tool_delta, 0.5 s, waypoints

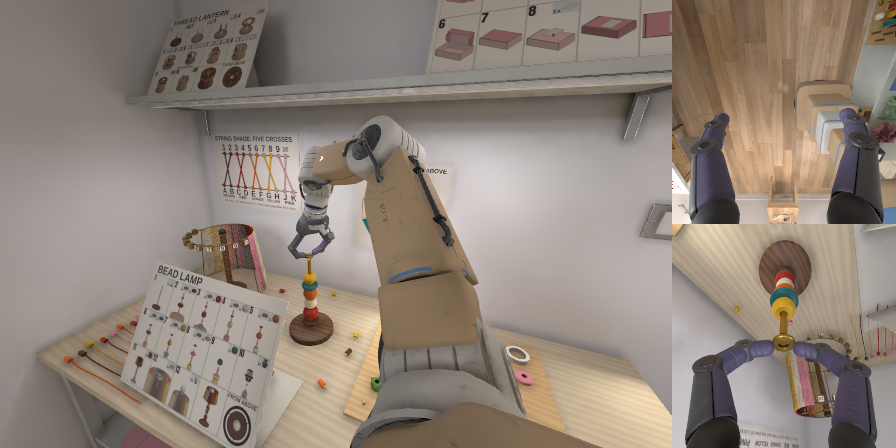R -79 336 689, -17 95 26, -83 0 -55, 19, tips 0 -19 130, 0 17 131. L -516 297 -282, 0 100 0, 36 0 93, 126, tips 0 75 146, 0 -74 147. Base. Head -69 19. Camera 593, 0 33 95, 100 0 0

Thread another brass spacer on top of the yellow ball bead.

R501499505500500500485t500503499i500495498 L500500500 B500500500 E500501
